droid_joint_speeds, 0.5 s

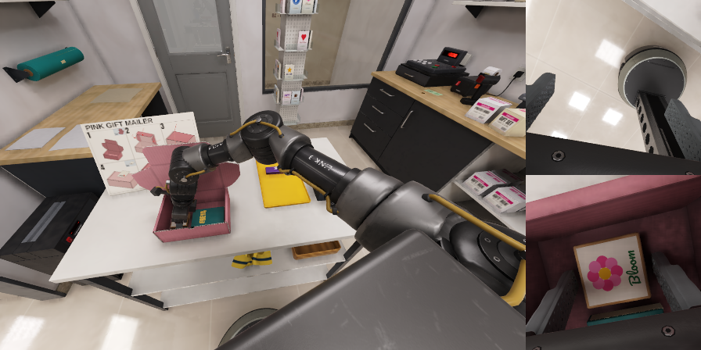R joints 87 -5 -112 70 -49 3 -85, 565 95 21, 10 33 -94, 95 -30 0, 74. L joints -9 137 26 119 -71 45 142, 380 412 387, 0 0 -100, 0 -100 0, 110. Torso joints 755. Base. Head -26 46. Camera 123 -35 613, 63 -30 -72, -43 -90 0

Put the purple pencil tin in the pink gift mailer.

[0.20, 0.03, 0.05, 0.17, -0.08, 0.07, 0.16, 0.33, 0.01, 0.01, 0.00, -0.01, -0.01, 0.01, -0.01, 0.00, -0.006, 0.000, 0.000, 0.000, 0.00, 0.00]
